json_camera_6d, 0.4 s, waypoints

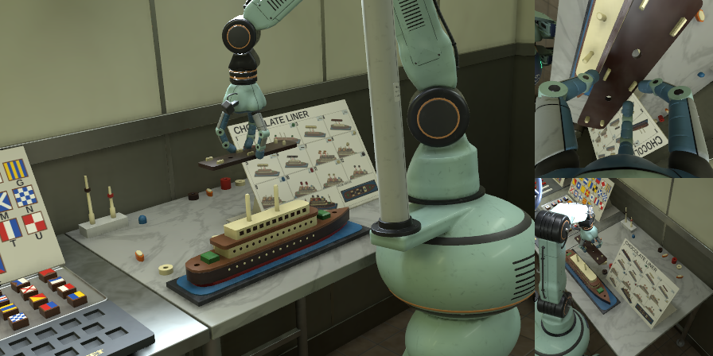R -48 -68 1416, 2 93 36, -64 -26 72, 54, tips 0 -47 147, 21 20 144, -21 20 144. Base. Camera 1430, -6 -95 -30
{"arm": {"position": [-0.048, -0.068, 1.416], "rotation": [-0.767, 0.246, -0.593, -0.641, -0.259, 0.722], "gripper": 0.054, "thumb": [0.000, -0.047, 0.147], "index": [0.021, 0.020, 0.144], "middle": [-0.021, 0.020, 0.144]}, "base": [0.000, 0.000, 0.000]}

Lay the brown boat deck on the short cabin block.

{"arm": {"position": [-0.036, -0.013, 1.412], "rotation": [-0.768, 0.235, -0.596, -0.641, -0.256, 0.724], "gripper": 0.039, "thumb": [0.000, -0.028, 0.143], "index": [0.015, 0.007, 0.141], "middle": [-0.015, 0.008, 0.140]}, "base": [0.000, 0.000, 0.000]}
